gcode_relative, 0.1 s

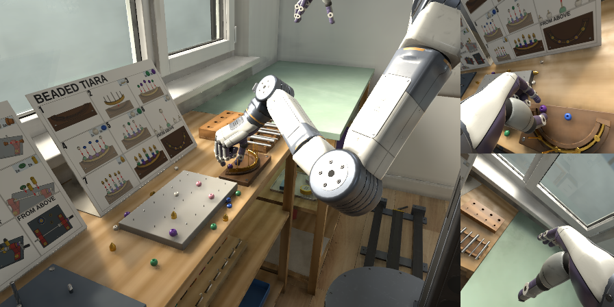R 431 -281 356, 0 0 -100, 100 0 0, 96, tips 15 -12 123, 21 106 124, 4 106 125, -13 107 122, -28 104 102. L 498 215 39, 6 -8 -99, -82 -58 0, 12, tips 15 -27 124, 15 -65 125, 6 -44 74, -10 -40 66, -21 -39 59. Base. Camera 113 969 475, 41 -80 -44, -89 -45 -1

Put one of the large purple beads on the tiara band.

T2 G91 G1 X0.3 Y0.3 Z-2.1 A0.0 B0.0 C0.0 S12.3
